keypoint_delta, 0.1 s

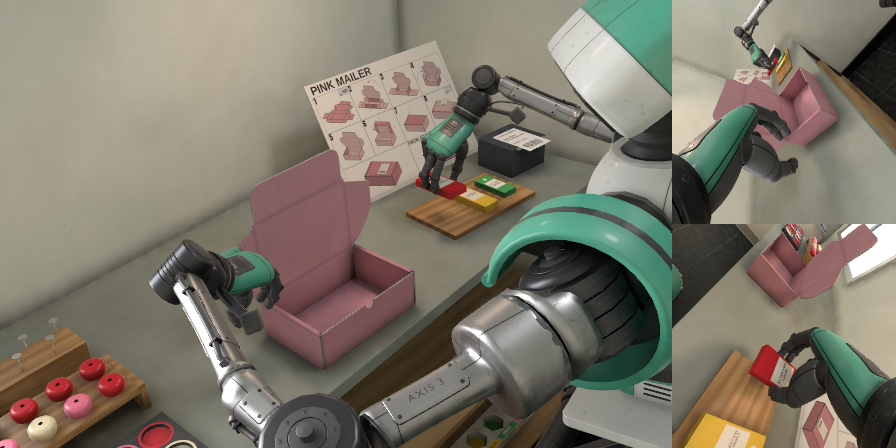R 159 700 1351, -13 98 16, -78 0 -62, 45, tips 15 16 125, 24 76 125, 6 76 125, -10 42 56, -22 41 52. L -184 641 874, -16 92 37, -67 17 -73, 36, tips 15 -21 124, 24 -72 125, 6 -73 125, -10 -40 66, -21 -39 59. Base. Camera 808, -5 50 86, 100 9 0

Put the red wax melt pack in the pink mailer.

R489478472486501490511501507t501512499i499494499m500495499r500500499l501499501 L500500500497501497503499503t500500500i500500500m500500500r500500500l500500500 B500500500
